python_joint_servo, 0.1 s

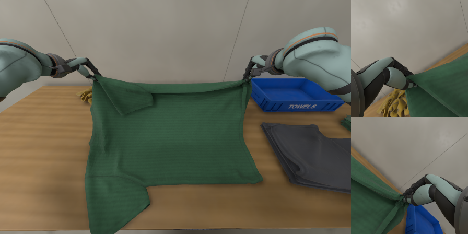R joints 85 76 -43 105 77 -85 78, 657 -271 238, 37 -2 -93, 93 -4 38, 0, tips 11 35 104, 18 42 105, 2 42 104. L joints 70 79 -29 97 89 -61 56, 668 300 231, 36 -33 -88, -93 0 -38, 0, tips 12 -29 106, 18 -40 105, 4 -39 106. Torso joints 133. Base. Head 0 28. Camera 232 0 442, 72 0 -70, 0 -100 0
right.servo_j([1.484, 1.328, -0.748, 1.841, 1.338, -1.476, 1.362])
right.gripper.move(0.000)
right.move_thumb(0.011, 0.035, 0.104)
right.move_index(0.018, 0.042, 0.105)
right.move_middle(0.002, 0.042, 0.104)
left.servo_j([1.219, 1.378, -0.502, 1.684, 1.552, -1.057, 0.978])
left.gripper.move(0.000)
left.move_thumb(0.012, -0.029, 0.106)
left.move_index(0.018, -0.040, 0.105)
left.move_middle(0.004, -0.039, 0.106)
torso.move(0.133)
base.move(0.000, 0.000, 0.000)
head.move(0.001, 0.488)

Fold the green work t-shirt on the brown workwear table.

right.servo_j([1.461, 1.280, -0.751, 1.766, 1.269, -1.396, 1.291])
right.move_thumb(0.016, 0.065, 0.088)
right.move_index(0.015, 0.021, 0.094)
right.move_middle(0.004, 0.034, 0.100)
left.servo_j([1.241, 1.314, -0.520, 1.613, 1.496, -1.037, 0.940])
left.move_thumb(0.017, -0.063, 0.089)
left.move_index(0.015, -0.020, 0.093)
left.move_middle(0.005, -0.028, 0.099)
